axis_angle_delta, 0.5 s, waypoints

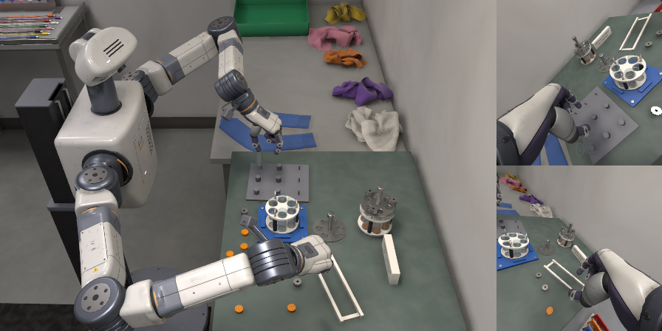R 559 -376 183, 0 30 -95, 82 55 18, 21, tips 15 22 125, 15 71 126, 7 44 74, -10 40 66, -22 39 59. L 467 79 142, 0 0 -100, -97 24 0, 23, tips 15 -20 124, 15 -73 125, 6 -44 74, -10 -40 66, -21 -39 60. Camera 495 -1081 1069, -6 76 -65, 100 4 -4

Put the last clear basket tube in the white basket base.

right position: 0.0 0.0 0.0; rotation: -0.99 0.15 0.05 0.1; gripper: 2.0; thumb: 0.0 0.0 -0.1; index: 0.0 0.0 0.0; middle: 0.0 0.0 0.0; ring: 0.0 0.0 0.0; little: 0.1 -0.1 -0.1
left position: -3.0 6.8 -3.2; rotation: -0.01 0.01 -1.00 15.7; gripper: 2.4; thumb: 0.0 0.0 0.0; index: 0.0 0.0 0.0; middle: 0.0 0.0 0.0; ring: 0.0 0.0 0.0; little: 0.0 0.0 0.0
